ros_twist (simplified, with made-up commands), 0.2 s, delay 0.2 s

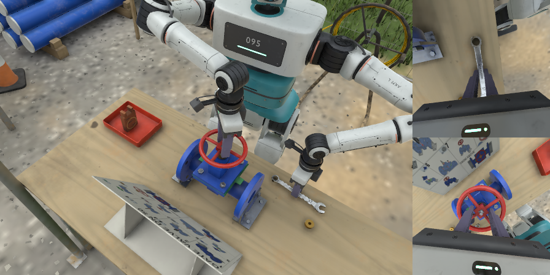R 435 60 264, 0 0 -100, -77 -64 0, 45. L 303 309 15, 1 4 -100, -99 17 0, 17. Base. Camera 931 265 962, -55 -29 -78, -50 87 3

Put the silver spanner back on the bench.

right_twist: {linear: {x: 0.000, y: 0.000, z: 0.000}, angular: {x: 0.00, y: 0.00, z: 0.00}}
right_gripper: {position: 0.060}
left_twist: {linear: {x: 0.000, y: 0.000, z: 0.000}, angular: {x: 0.00, y: 0.00, z: 0.00}}
left_gripper: {position: 0.028}
cmd_vel: {linear: {x: 0.000, y: 0.000}, angular: {z: 0.00}}
